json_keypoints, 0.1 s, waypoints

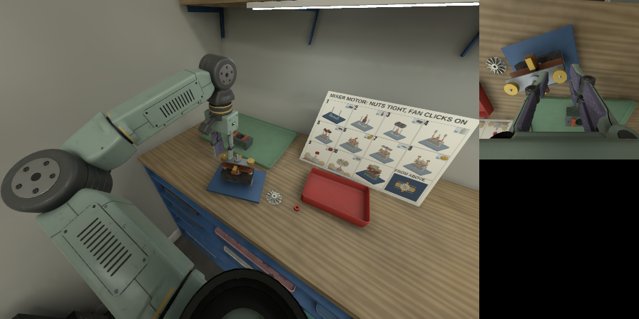R 658 78 1005, 0 0 -100, 50 86 0, 36. Base. Head 3 42. Camera 239 4 1349, 74 4 -67, 5 -100 0
{"arm": {"points": [657.9, 78.2, 1125.1, 643.9, 54.0, 1005.1, 671.9, 102.1, 1005.1]}, "base": [0.0, 0.0, 0.000], "head": [0.052, 0.732]}

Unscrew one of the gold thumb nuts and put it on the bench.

{"arm": {"points": [658.0, 78.2, 1122.0, 643.9, 54.1, 1002.0, 672.2, 102.1, 1002.0]}, "base": [0.1, -0.3, -0.001], "head": [0.054, 0.723]}
